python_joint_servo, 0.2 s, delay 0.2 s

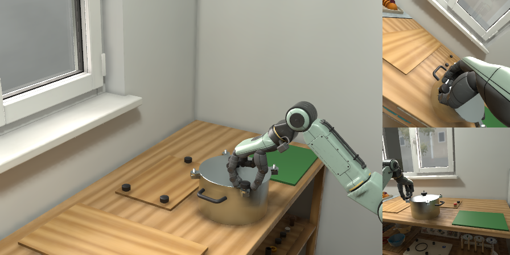R joints -17 -9 140 2 -90 -3, 445 138 940, 5 2 -100, 94 35 6, 32, tips 20 31 148, 31 82 150, 8 81 149, -13 48 75. Torso joints 665. Base. Camera -447 1210 1662, 67 -64 -37, -68 -73 2
arm.servo_j([-0.291, -0.165, 2.437, 0.040, -1.572, -0.049])
arm.gripper.move(0.032)
arm.move_thumb(0.020, 0.031, 0.148)
arm.move_index(0.031, 0.082, 0.150)
arm.move_middle(0.008, 0.081, 0.149)
arm.move_ring(-0.013, 0.048, 0.075)
torso.move(0.665)
base.move(0.000, 0.000, 0.000)

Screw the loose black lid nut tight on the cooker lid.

arm.servo_j([-0.122, -0.099, 2.377, 0.414, -1.677, -0.665])
arm.move_thumb(0.020, 0.030, 0.148)
arm.move_middle(0.008, 0.082, 0.149)
arm.move_ring(-0.013, 0.048, 0.079)
